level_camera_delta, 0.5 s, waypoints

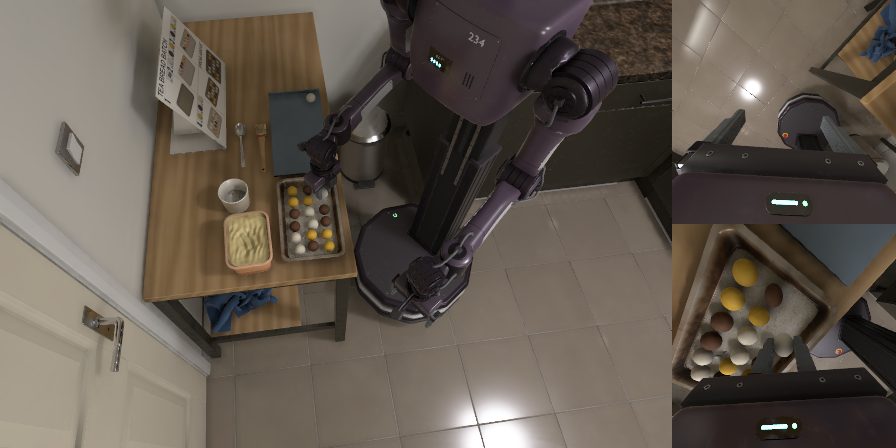R -33 1156 760, 0 100 0, 68 0 73, 27. L 201 1103 373, 1 100 0, -68 0 73, 110. Base. Camera 2014, 1 87 49, 100 -1 0

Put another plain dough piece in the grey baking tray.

R500530501500510500498 L500500500
